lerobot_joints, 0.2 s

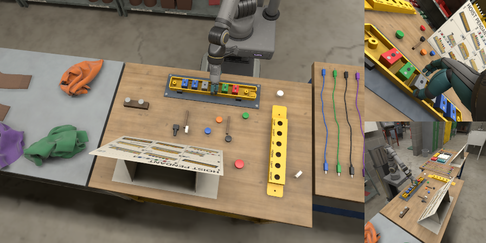R joints -26 -2 -42 122 19 24 -29, 464 -79 51, -1 0 -100, 100 -3 -1, 49, tips 12 10 104, 20 71 105, 6 70 105. Torso joints 389. Base. Camera 1037 -60 1035, -37 -12 -92, -16 98 -7
{"j1.pos": -26.3, "j2.pos": -1.5, "j3.pos": -42.2, "j4.pos": 122.5, "j5.pos": 18.6, "j6.pos": 24.0, "j7.pos": -29.4, "grip.pos": 60, "thumb_x.pos": 12.5, "thumb_y.pos": 9.8, "thumb_z.pos": 104.3, "index_x.pos": 19.8, "index_y.pos": 71.4, "index_z.pos": 105.1, "middle_x.pos": 5.7, "middle_y.pos": 70.4, "middle_z.pos": 104.9, "t1.pos": 389.2, "forward.pos": 0.0, "left.pos": 0.0, "turn_left.pos": 0.0}

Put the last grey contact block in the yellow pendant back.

{"j1.pos": -25.6, "j2.pos": -4.5, "j3.pos": -40.9, "j4.pos": 120.1, "j5.pos": 11.6, "j6.pos": 28.0, "j7.pos": -23.0, "grip.pos": 56, "thumb_x.pos": 12.4, "thumb_y.pos": 9.9, "thumb_z.pos": 104.3, "index_x.pos": 19.9, "index_y.pos": 68.8, "index_z.pos": 105.1, "middle_x.pos": 5.4, "middle_y.pos": 68.7, "middle_z.pos": 104.9, "t1.pos": 389.2, "forward.pos": -0.1, "left.pos": 0.0, "turn_left.pos": 0.0}
